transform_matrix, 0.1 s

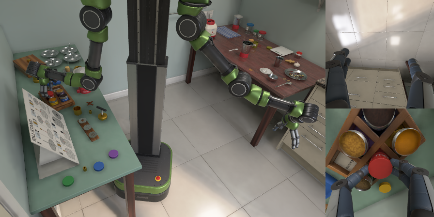R -15 -650 74, 2 -3 -100, 100 3 2, 43, tips 0 -30 145, 12 30 146, -12 31 146. L 229 820 127, 6 13 -99, -89 -44 -11, 126, tips 0 75 145, 12 -74 147, -12 -74 147. Base. Camera 1104 145 1012, -75 -2 -66, -8 100 6
right matrix: -0.026 1.000 0.017 -0.015 0.999 0.026 -0.032 -0.650 -0.032 0.016 -0.999 0.074; gripper: 0.043; thumb: 0.000 -0.030 0.145; index: 0.012 0.030 0.146; middle: -0.012 0.031 0.146
left matrix: 0.445 -0.894 0.056 0.229 -0.890 -0.435 0.134 0.820 -0.096 -0.109 -0.989 0.127; gripper: 0.126; thumb: 0.000 0.075 0.145; index: 0.012 -0.074 0.147; middle: -0.012 -0.074 0.147
base: 0.000 0.000 0.000

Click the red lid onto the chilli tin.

right matrix: -0.026 1.000 0.015 -0.015 0.999 0.027 -0.030 -0.650 -0.030 0.014 -0.999 0.073; gripper: 0.046; thumb: 0.000 -0.032 0.145; index: 0.012 0.032 0.146; middle: -0.012 0.033 0.146
left matrix: 0.445 -0.894 0.055 0.229 -0.890 -0.436 0.134 0.820 -0.096 -0.108 -0.989 0.127
